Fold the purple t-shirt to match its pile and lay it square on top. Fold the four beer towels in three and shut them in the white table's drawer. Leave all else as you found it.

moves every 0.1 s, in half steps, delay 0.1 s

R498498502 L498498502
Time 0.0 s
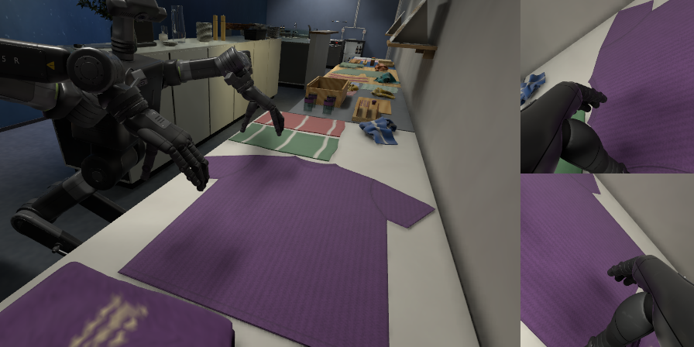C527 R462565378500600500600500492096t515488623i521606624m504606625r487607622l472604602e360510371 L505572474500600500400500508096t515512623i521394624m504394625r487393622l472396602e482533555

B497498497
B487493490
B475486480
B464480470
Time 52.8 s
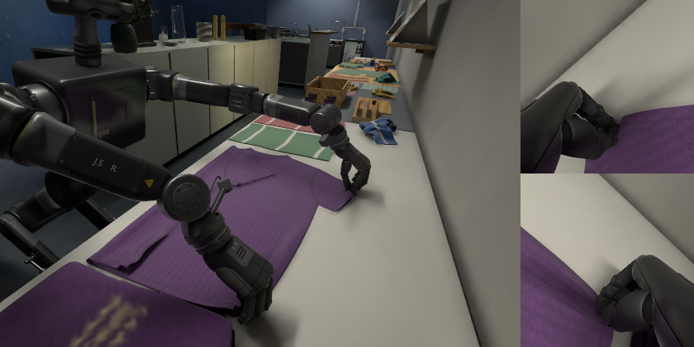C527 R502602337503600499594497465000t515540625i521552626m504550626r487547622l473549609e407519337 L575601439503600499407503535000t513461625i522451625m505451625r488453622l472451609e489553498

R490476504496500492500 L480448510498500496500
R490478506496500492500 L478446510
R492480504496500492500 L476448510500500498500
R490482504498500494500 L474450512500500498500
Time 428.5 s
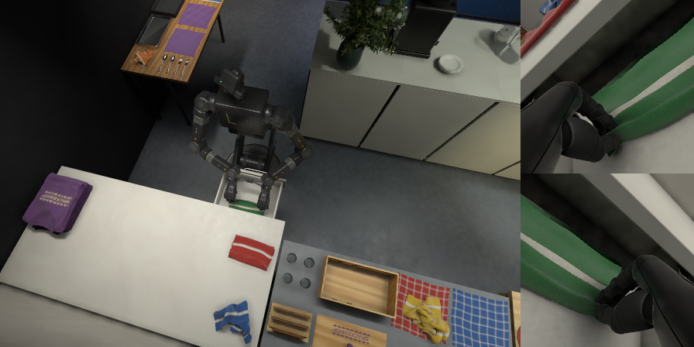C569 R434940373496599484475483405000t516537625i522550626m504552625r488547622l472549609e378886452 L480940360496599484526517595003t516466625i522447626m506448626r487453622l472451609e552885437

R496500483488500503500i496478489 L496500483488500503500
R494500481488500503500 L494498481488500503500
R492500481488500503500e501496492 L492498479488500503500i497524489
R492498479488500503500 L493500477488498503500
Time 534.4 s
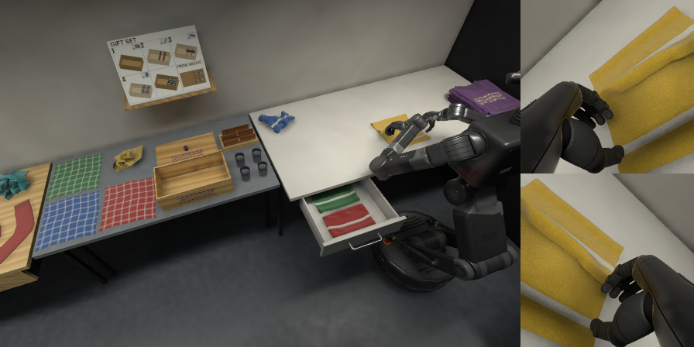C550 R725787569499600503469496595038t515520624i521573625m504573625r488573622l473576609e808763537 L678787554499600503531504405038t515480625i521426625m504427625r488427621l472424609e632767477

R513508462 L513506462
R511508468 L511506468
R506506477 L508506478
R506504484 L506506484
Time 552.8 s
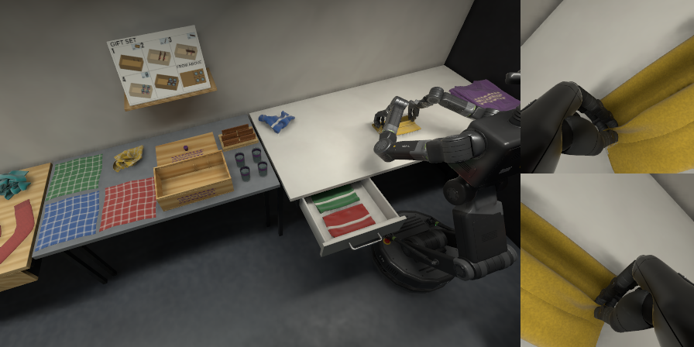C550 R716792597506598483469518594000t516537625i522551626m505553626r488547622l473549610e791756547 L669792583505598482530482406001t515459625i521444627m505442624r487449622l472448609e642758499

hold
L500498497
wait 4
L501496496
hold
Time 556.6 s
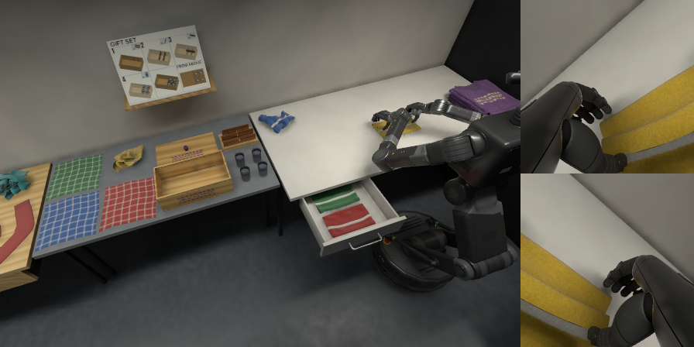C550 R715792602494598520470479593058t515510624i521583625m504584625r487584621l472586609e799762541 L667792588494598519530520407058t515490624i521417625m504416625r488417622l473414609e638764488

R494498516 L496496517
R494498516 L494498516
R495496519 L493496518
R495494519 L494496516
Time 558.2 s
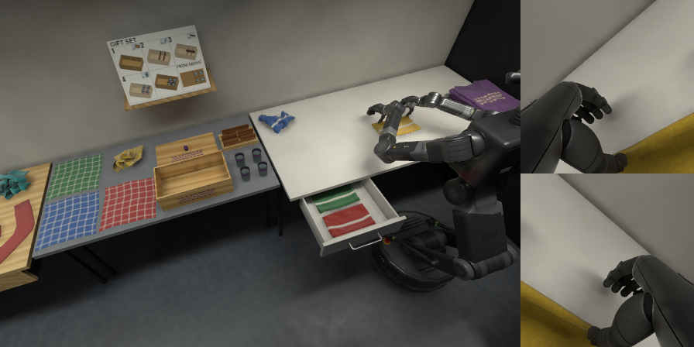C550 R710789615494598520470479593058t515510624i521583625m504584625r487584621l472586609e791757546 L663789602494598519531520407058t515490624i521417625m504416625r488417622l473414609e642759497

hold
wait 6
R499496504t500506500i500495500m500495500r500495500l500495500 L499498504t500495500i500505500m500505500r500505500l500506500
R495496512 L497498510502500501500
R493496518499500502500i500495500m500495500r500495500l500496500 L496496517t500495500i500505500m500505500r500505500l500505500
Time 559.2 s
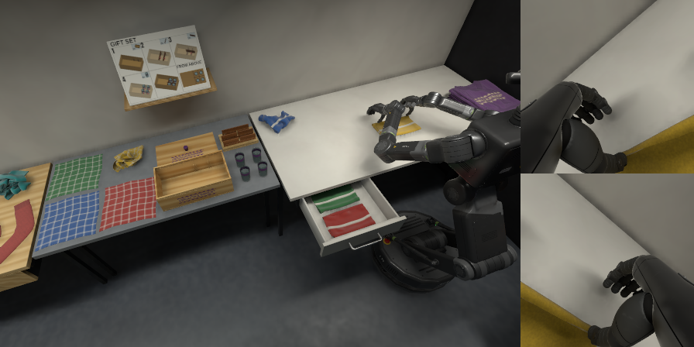C550 R710789616494598521470479593053t515513624i521581625m504581625r487582621l472583609e791757546 L663789603493598520530521407054t515488624i521419625m504419625r488419622l473418609e642759498

R492496522i500499500m500499500r500496500l500497500e486484514 L493494521t500501500i500501500m500501500r500503500l500502500
R492484522497500500500t501512498i500494499m500497499l500497500 L492484522498500499500t500492500i500504500m500502500
R493472518494500498500t500501500i500499500m500499500 L493474518496500499500t500499500i500502500m500502500l500501500
R496464507494500498500t501509499i500494500m500496500 L498466509494500498500t500495500i500503500
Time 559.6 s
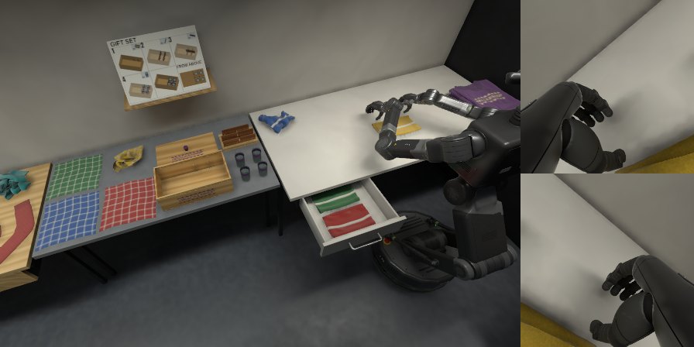C550 R708787621494598518470480593040t515521624i521576625m504577625r487577621l472579609e788754548 L661787607494598519530520407045t515483624i521423625m504422625r488423622l473421609e643757501

R501464496494500498500t499495501i500501501m500499501 L501464496494500498500t500501500i500499500
R507466479 L505464481496500499500i500499500
R510468469496500499500m500501500 L508468468496500499500i500499500e484494494
R513478462t500498500 L512478461e481500489
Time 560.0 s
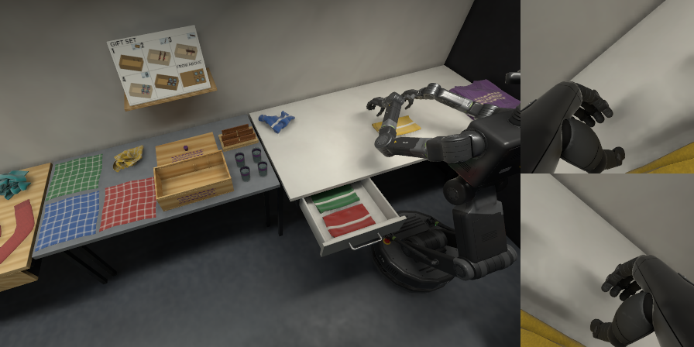C550 R709781619495599515469484594042t515519624i521576626m504576626r487577621l472579609e787751551 L662781606495599515531516406044t515482624i521424625m504424625r488423622l473421609e643754503

R513484459 L513484459497500500500
R513492459497500497500 L513492459496500499500
R512494461 L512496461496500499500
R512498461496500499500 L512500461496500499500
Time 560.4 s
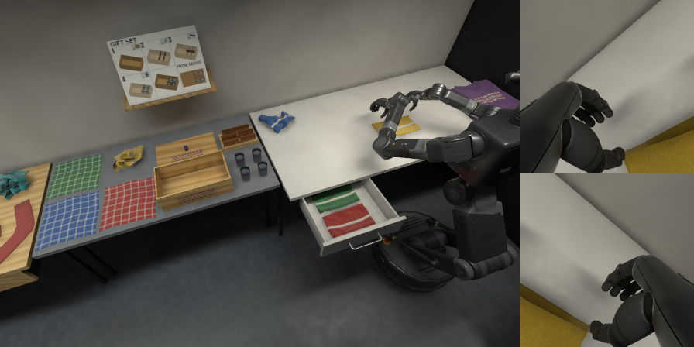C550 R712778611496599513469486594043t515518624i521576626m504576625r487577621l472579609e791752550 L664778598495599513531514406044t515483624i521424625m504424625r488423622l473421609e639755500

R512500461496500499500 L512500461496500499500
R512502461496500499500 L513502459
R512502461496500499500 L512502458496500499500
R513502459 L513502459
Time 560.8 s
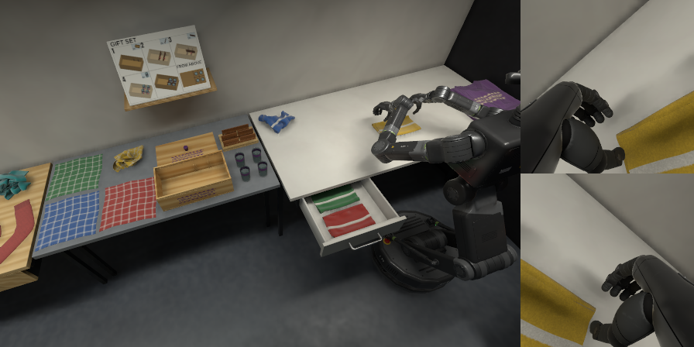C550 R714778603496599510469489595043t515518624i521576626m504576625r487577621l472579609e795755548 L667779589496599511531512406044t515483624i521424625m504424625r488423622l473421609e638757497

R513504459497500497500 L513504459
R512504461e516504493 L512504461498500499500
R511506462 L512506461497500497500
R511506462497500500500 L512508463496500499500
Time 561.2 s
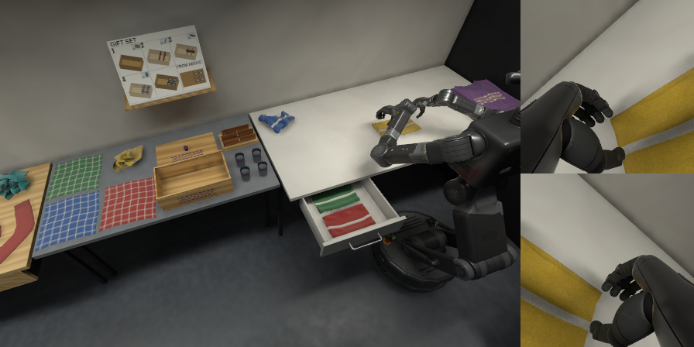C550 R717780595497600509469491595043t515518624i521576626m504576625r487577621l472579609e799756545 L670780581497600509531510405044t515483624i521424625m504424625r488423622l473421609e636760492

R511510462 L512512463
R511514462 L512514463
R511516465498500499500 L512516463498500499500
R510516469 L508516468e491506482
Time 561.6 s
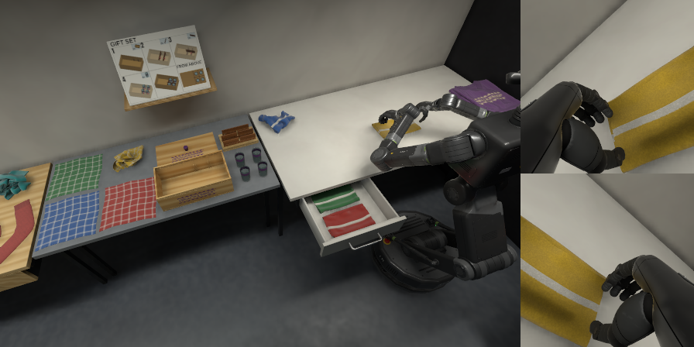C550 R719782587497600507469492595043t515518624i521576626m504576625r487577621l472579609e802759543 L672783574497600508531508405044t515483624i521424625m504424625r488423622l473421609e636763488

R508514475498500499500 L506514474e492504485
R505512478 L505510481
R504506485 L504508485
R502502491
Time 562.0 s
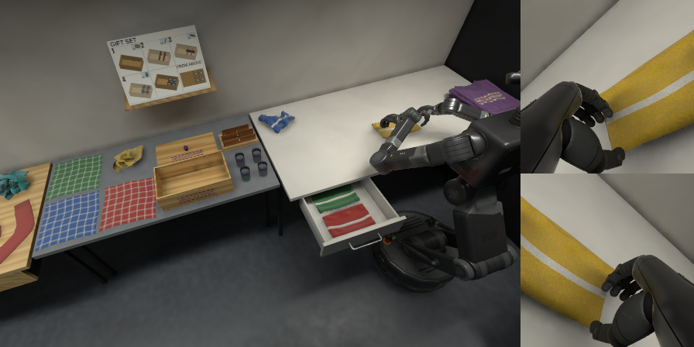C550 R721786582498600507469493595043t515518624i521576626m504576625r487577621l472579609e804761540 L674786569498600507531508405044t515483624i521424625m504424625r488423622l473421609e634764484

hold
hold
hold
R500504500 L502502501
R502510501 L499508504498500499500
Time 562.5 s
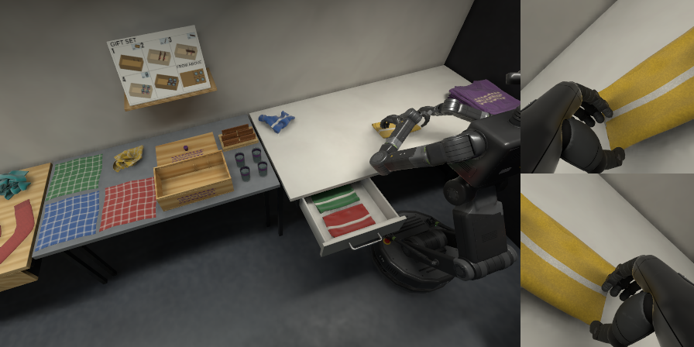C550 R721786582498600506469493595043t515518624i521576626m504576625r487577621l472579609e805761540 L674786569498600507531508405044t515483624i521424625m504424625r488423622l473421609e634765484

R502518501 L499514504
R502524501 L499520504
R500526500 L500524503
R500524500 L499524502
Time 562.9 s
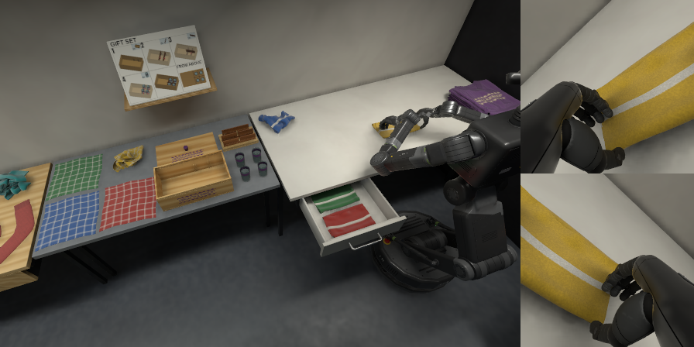C550 R721790582498600506469493595043t515518624i521576626m504576625r487577621l472579609e805762539 L674790570498600506531506405044t515483624i521424625m504424625r488423622l473421609e635765483

R500520500 L500520500
R500514500 L498516499
R500506497
hold
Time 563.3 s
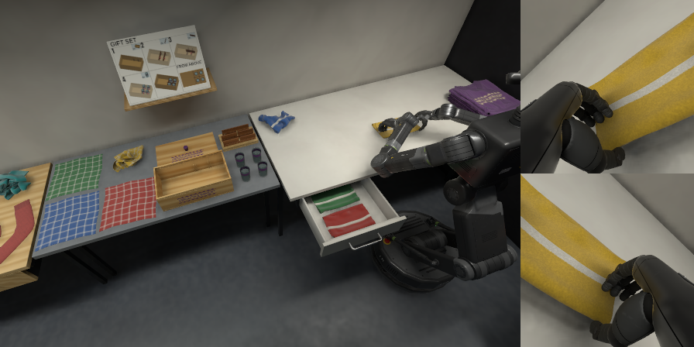C550 R721795583498600506469493595043t515518624i521576626m504576625r487577621l472579609e805764537 L673795570498600506531507405044t515483624i521424625m504424625r488423622l473421609e636767482

R500498497
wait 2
L501500498
R500502500 L501502498
R500504500 L501504498
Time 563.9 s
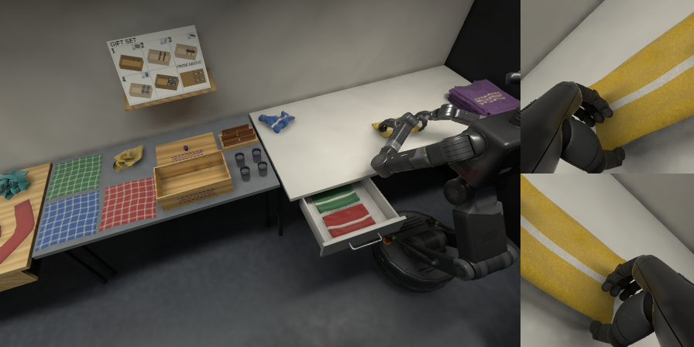C550 R721795583498600506469493595043t515518624i521576626m504576625r487577621l472579609e805764537 L673795570498600506531507405044t515483624i521424625m504424625r488423622l473421609e636767482

R501504498
R501504498 L498504499
R501504498 L498504499
R500504500i501500499 L500504500
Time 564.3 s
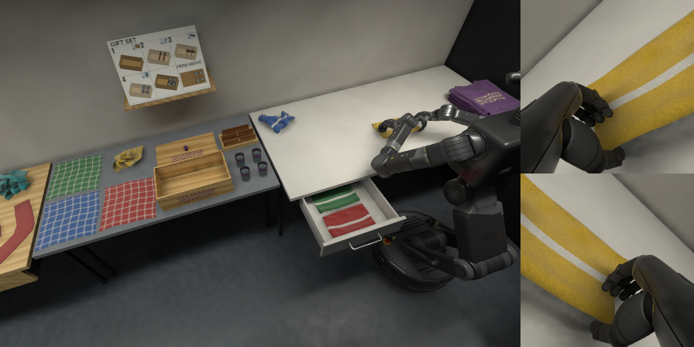C550 R721796583498600507469493595043t515518624i521576626m504576625r487577621l472579609e806764537 L673796570498600506531507405044t515483624i521424625m504424625r488423622l473421609e636767481

R498506499 L501504498
L501504498
hold
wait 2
R501502498i500501501 L498504499m501500501
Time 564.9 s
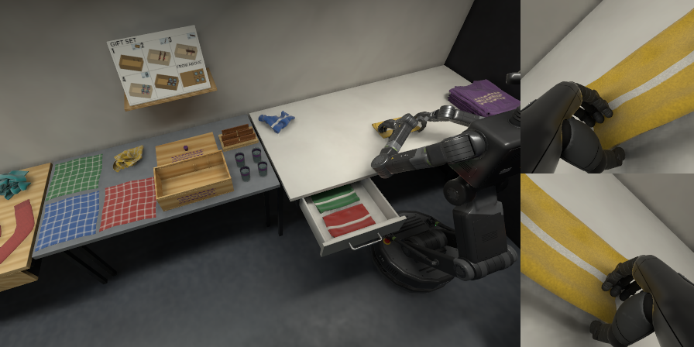C550 R721797583498600507470493595043t515518624i521576625m504576625r487577621l472579609e805765536 L673796570498600507531507405044t515483624i521424625m504424625r488423622l473421609e636767481

R501504498m500500501 Li500501500
hold
L501504498
hold
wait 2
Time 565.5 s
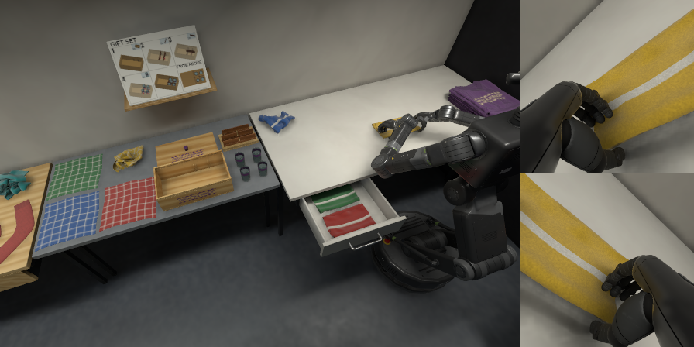C550 R721797583497600507469492595043t515518624i521576625m504576626r487577621l472579609e806765536 L673797570498600507531508405043t515483624i521424625m504424625r488423622l473421609e636768481

Rt500505500i500495500m500494500r500495500l500496500 Lt500495500i500505500m500505500r500505500l500505500
hold
Ri500494500r500495500l500496500 Lt500495500i500505500m500505500r500505500l500505500
Rt500504500i500494500m500494500r500495500l500495500 Lt500495500i500505500m500505500r500505500l500505500
Ri500494500m500494500r500495500 Li500506500m500505500r500505500l500505500
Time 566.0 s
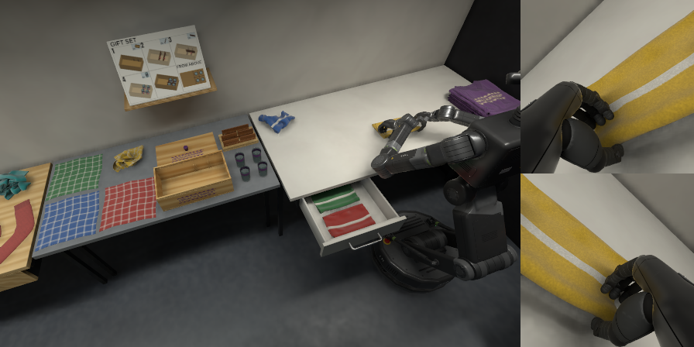C550 R721797583497600507469492595034t515522624i521571626m504571626r487571621l472574609e806765536 L673797571498600507531508405034t515478625i521428626m504429625r488428622l473426609e636768481

Rt500504500i500494500m500494500r500495500l500495500 L500506497t500496500i500506500m500505500r500505500l500505500
R500506497t500504500i500494500m500494500r500495500l500495500 Lt500495500i500506500m500505500r500505500l500505500
Rt500504500i500494500m500494500r500495500l500495500 Lt500495500i500506500m500505500r500505500l500505500
Rt500504500i500493500m500494500r500495500l501494500 Lt499495500i500507500m500505500r500505500l500505500
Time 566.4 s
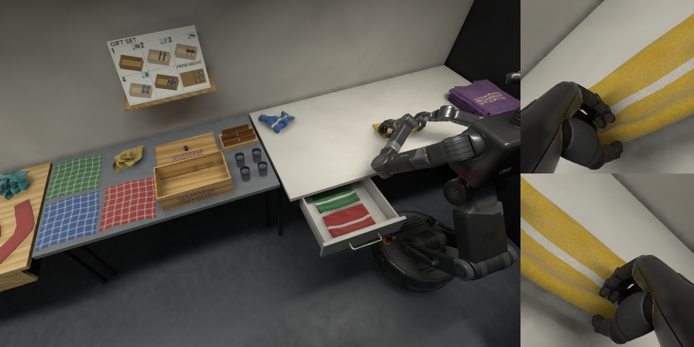C550 R721797583497600507470492595024t515526624i521565626m504565626r487565621l472568609e805765536 L673796571498600508531508405024t516473625i521434626m504434625r488434622l473433609e636768481

Rt500504500i500493499m500494499r500495500l501494500 Lt499495499i500507499m500505500r500505500l500505500
R501504496t500505500i500493499m500494499r500495500l500494500 L501506496t499494499i500508499m500505500r500505500l500505500
Rt499505500i500493500m500494500r500495500l500494500 Lt500494500i500508499m500505500r500505500l500505500
Rt499506500i500494500m500495500r500495500l500494500 Lm500505500r500505500l500505500
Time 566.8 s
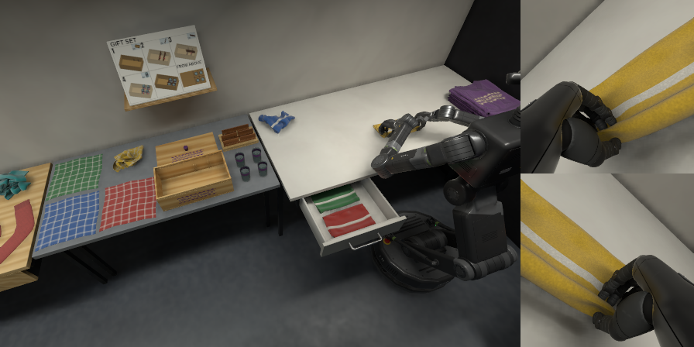C550 R721797583497600507469492595015t516529625i521559626m504559625r487559621l472560609e805765536 L673796571498600508531508405015t515469625i521439626m504439625r488440622l473439609e636767481

R501506498t499507499i500492499m500494499r500495500l500494500 Lt500494500i500502499m500505500r500505500l500505500
Rt500508499i500496499m500493499r500495500l500494500 L501506496t499497499m500506500r500506500l500505500
Rt500504499r500495500l500494500 Lm500506499r500506500l500505500
R501506496m500494500r500495500l500495500 L500506497t500489496i499507498m500503498r500503500l500502500
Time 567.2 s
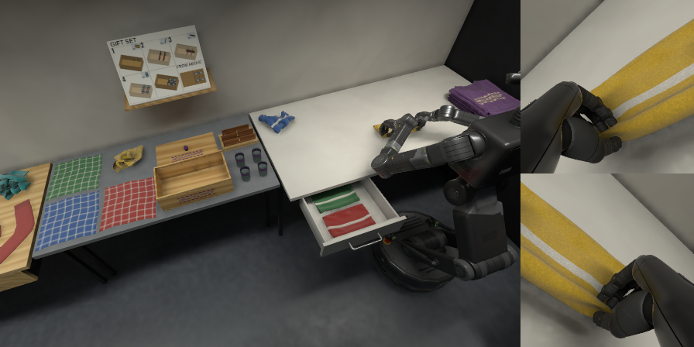C550 R721796583497600507470492595009t515531625i521557627m504555626r487552622l472553610e805765536 L674796570498600507531508405012t516468625i522440626m504442626r488447622l473445609e636767481

Rt500512496i500491497m500497498r500495500 Lt501475492i499513496m500505497
Rt502526491i499485494m501494496 Lt503464484i499519492m500508495
R503504497t504537484i498479491m501491494 Lt503464483i499520492
R501504498t504538482i498478490m501490495
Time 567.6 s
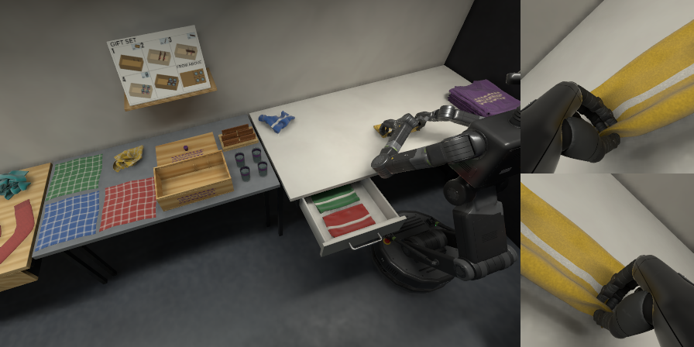C550 R721797583497600507469492595006t516534625i521555626m504554626r487547622l472549610e805765536 L674796570498600507531507405005t517463624i523443625m504444625r488448622l473447609e636767481

Lm501508496
Lt503466483m501509496r500501499l500501500
R501506498
Rt504536482i498478490m501489494
Lr500501500
R503504500 Lm500510496
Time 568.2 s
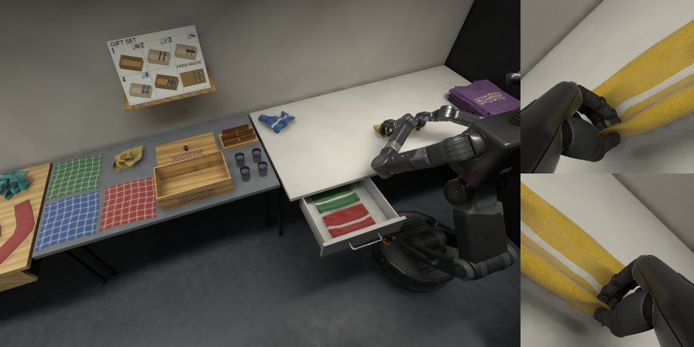C550 R721796583497600507469492595004t516535624i521554626m504554625r487547622l472549610e805765536 L673796570498600507531507405004t518462624i527444625m505444625r488449622l473448609e636767481

Rm501489495
hold
R502506501 L500504497
hold
hold
R501504498 L500506500
hold
hold
L500506497
hold
hold
R502506501
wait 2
R501498498 L501500498t502465483
R501490498501500498500 L500492497499502502500
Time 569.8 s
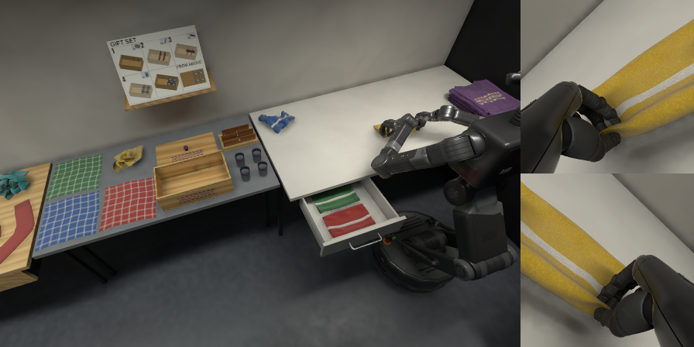C550 R721796583497600507469493595004t516535624i521554626m505554626r487547622l472549610e805765536 L673796570498600507531507405003t518463624i527444625m504444625r488449622l473448609e636767481

R501480498503500500500 L500480497502502501500i492519492r500501500
R501470498504500501500 L501470496503500503500t502465482l500501500
R501458496504500501500t504536482 L501458493506500502500i495521491
R502450494504500501500 L500452490506500502500i503523491
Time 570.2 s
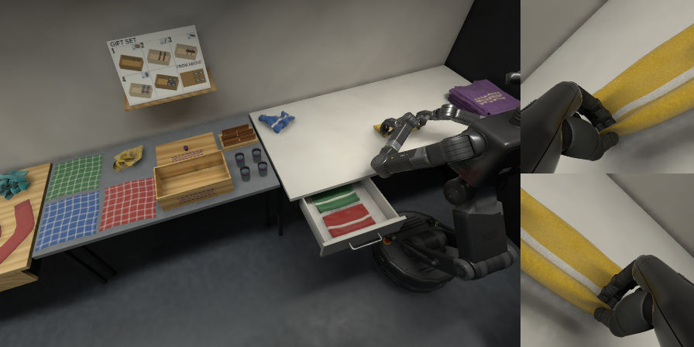C550 R721793582497600509469491595004t516535624i521554626m505554626r487547622l472549610e805764537 L674793570497600508530508405003t514461624i516442626m504445625r488450622l473448609e636767482

R502448491506500502500i498477490 L500450490506500502500
R502448491506500502500m500488494 L505448488504500501500m501510495
R503448490504500501500 L506448487504500501500r500501500
R503448490504500501500t503537482 L507450485504500501500
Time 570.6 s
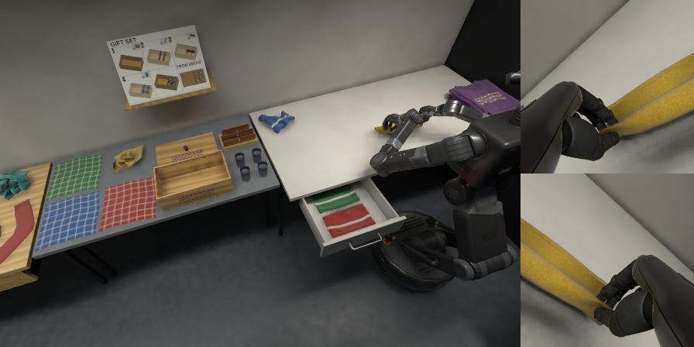C550 R721783581496599513469487594004t516535624i522554627m504554626r487547622l472549610e805762539 L674783568496599512530513406003t516461624i522442626m504444625r487450622l473449609e634765483

R503450487504500501500e497484516 L506450484504500501500e493486512
R504454483504500501500 L507452479504500501500
R507456479504500501500i497477489 L508456475503500503500
R508460475504500501500m501487494 L509460471503502503500
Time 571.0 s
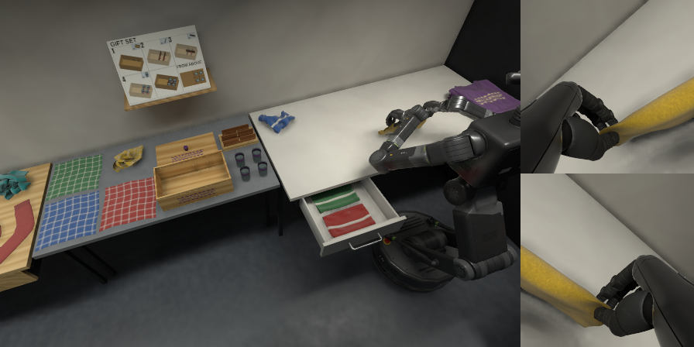C550 R722773579495599516470483594004t516536625i522554627m503554626r487547622l472549610e805759541 L675773565495599515530516406003t516461624i523442627m505444625r487451622l473449609e633763485

R508466475 L509466471504502501500
R508474475503500500500t504537482i498476489 L509474471504500501500
R505480478503500500500m503488494 L506482477
R506486484 L507488482
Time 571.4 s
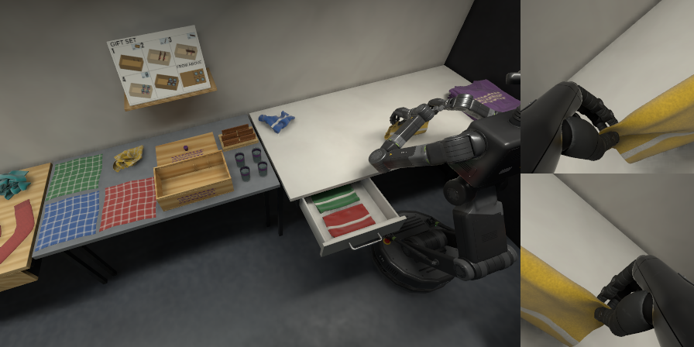C550 R723766574494598518470481593003t516536625i521554627m501553626r487547622l472549610e805759542 L677766560494598518530519407003t516461624i523442627m505444625r487451622l473449609e633762485

R502492491 L503492490
Rm502487494
hold
hold
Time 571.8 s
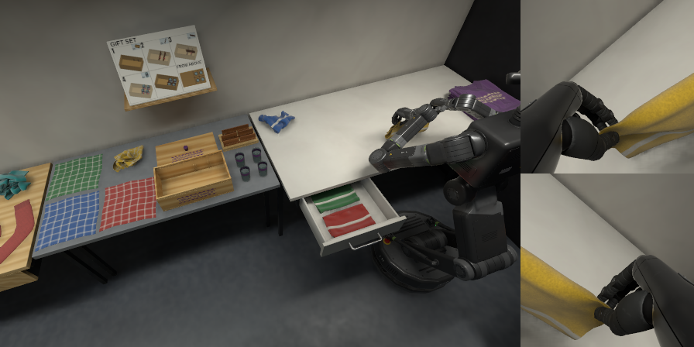C550 R724764573495598519470480593003t516536625i521555627m503554626r487547622l472549610e804758542 L678764557494598519530520407003t516461624i523442627m505444625r487451622l473449609e633762485

hold
hold
hold
hold
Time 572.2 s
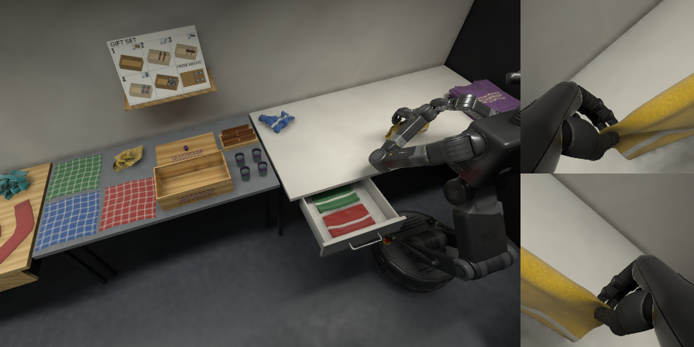C550 R724764573495598519470480593003t516536625i521555627m503554627r487547622l472549610e804758542 L677764557494598518530520407003t516461624i523442627m505444625r487451622l473449609e633762486

hold
hold
hold
hold
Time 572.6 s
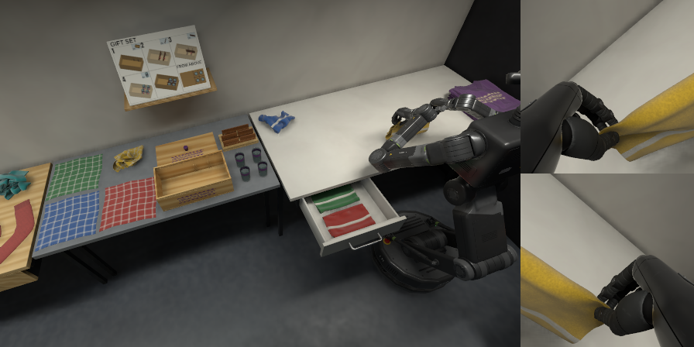C550 R724764573495598519470480593003t516536625i521555627m503554627r487547622l472549610e804758542 L677764557494598518530520407003t516461624i523442627m505444625r487451622l473449609e633762486

hold
hold
hold
hold
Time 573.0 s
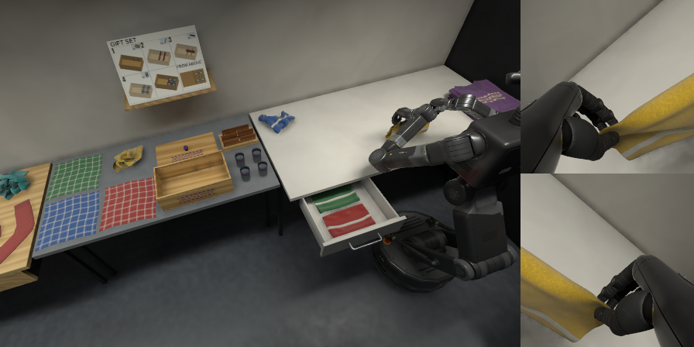C550 R724764573495598519470480593003t516536625i521555627m503554627r487547622l472549610e804758542 L677764557494598518530520407003t516461624i523442627m505444625r487451622l473449609e633762486

hold
hold
hold
hold
B498501500
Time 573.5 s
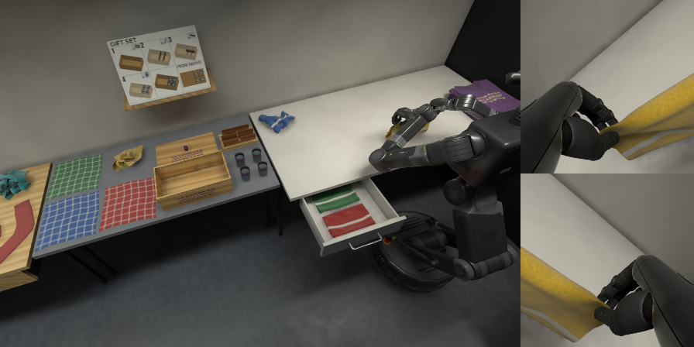C550 R724764573495598519470480593003t516536625i521555627m503554627r487547622l472549610e804758542 L677764557494598518530520407003t516461624i523442627m505444625r487451622l473449609e633762486

B492504500
R500498497502500501500 B481508500
B469513500
B459518500
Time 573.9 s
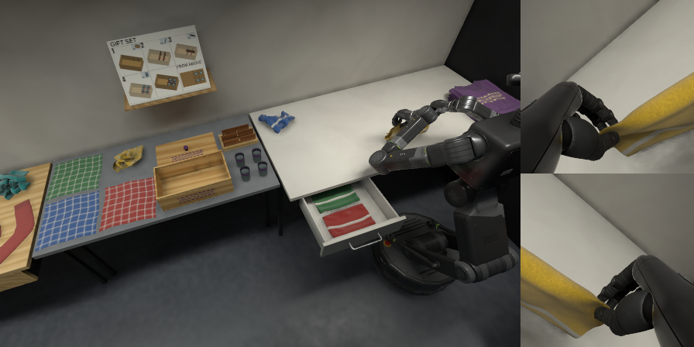C550 R723765568494598519470480593003t516536625i521555627m503554627r487547622l472549610e804759538 L677765552494598518530519406003t516461624i523442627m505444625r487451622l473449609e632762481

B452521500
Ri498475489 B446523500
L499500502 B443524500
Rt504538481 B443525499
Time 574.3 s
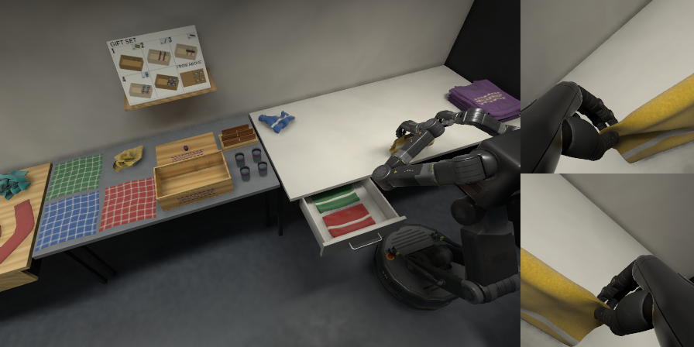C550 R721764542494598520470480593003t516536625i521554627m503554627r487547622l472549610e802759515 L675764527494598519530520407003t516461624i523442627m505444625r487451622l473449609e630762459

B445524499
R500498500 B448522500
B454519500
B463516500
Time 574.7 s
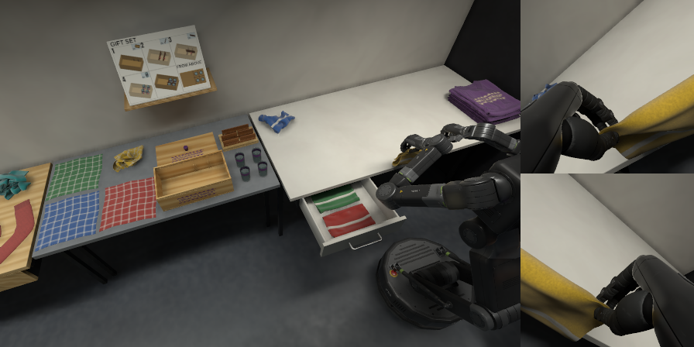C550 R719764516494598520470479593003t516535625i522554627m503554627r487547622l472549610e800759489 L672764501494598519530520407003t516461624i523442627m505444625r487451622l473449609e628762432

B473512500
B484507500
B494503500
B500506500
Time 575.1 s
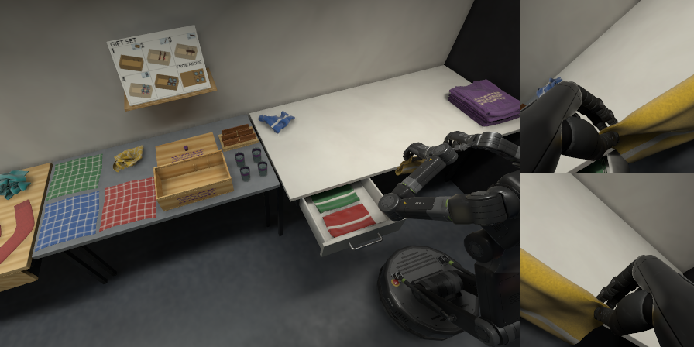C550 R718764504494598520470479593003t516535625i522554627m503554627r487547622l472549610e799759475 L671764489494598519530520407003t516461624i523442627m505444625r487451622l473449609e627762419

B501513500
B500522500
B500531500
B500539500
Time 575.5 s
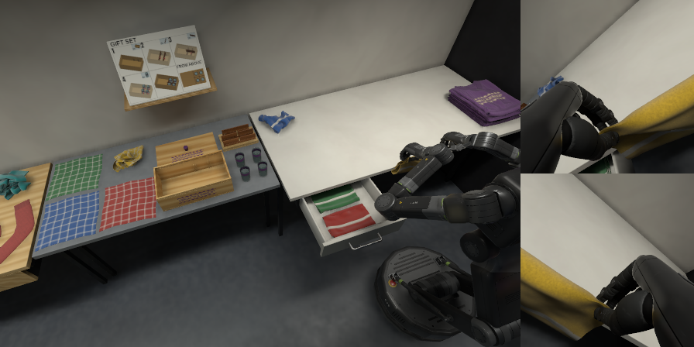C550 R712765504494598519470480593003t516535625i522554627m503554627r487547622l472549610e794759473 L666765489493598518530519406003t516461624i523442627m505444625r487451622l473449609e622762417

B500545500
B500551500
B500556500
B500560500
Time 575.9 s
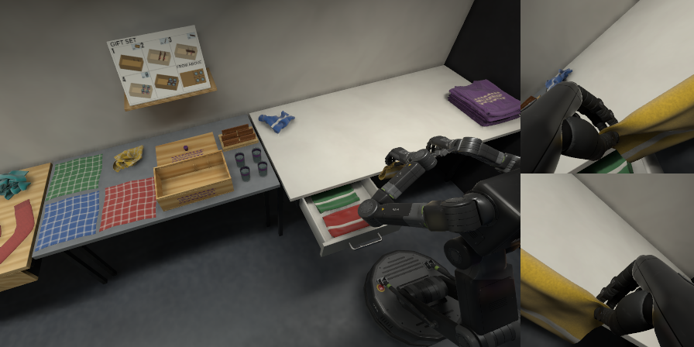C550 R691765497494598519470480593003t516535625i522554627m503554627r487547622l472549610e775759467 L645765482494598518530520407003t516461624i523442627m505444625r487451622l473449609e603762411

B500563500
B500565500
B500566500
B500565500
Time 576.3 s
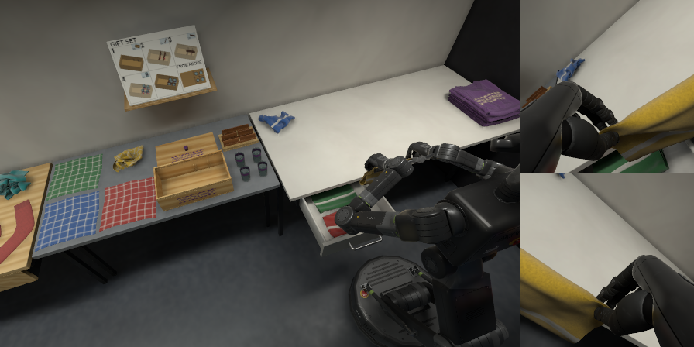C550 R664765488494598519470480593003t516535625i522554627m503554627r487547622l472549610e748759459 L618765473494598518530520406003t516461624i523442627m505444625r487451622l473449609e577762402

B500563500
B500560500
B500557500
B500552500
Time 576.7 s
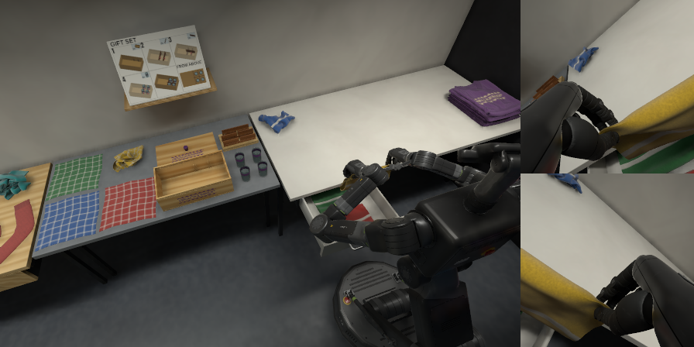C550 R638765480494598519470480593003t516535625i522554627m503554627r487547622l472549610e722759450 L591765465494598519530520407003t516461624i523442627m505444625r487451622l473449609e550762394

B500547500
B500541500
B500532500
B500525500
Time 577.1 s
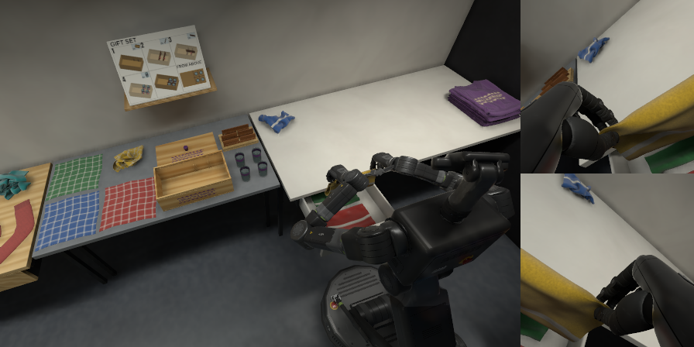C550 R619764473494598520470480593003t516535625i522554627m503554627r487547622l472549610e702759443 L572765458494598519530519407003t516461624i523442627m505444625r487451622l473449609e530762387

B500516500
B500507500
hold
hold
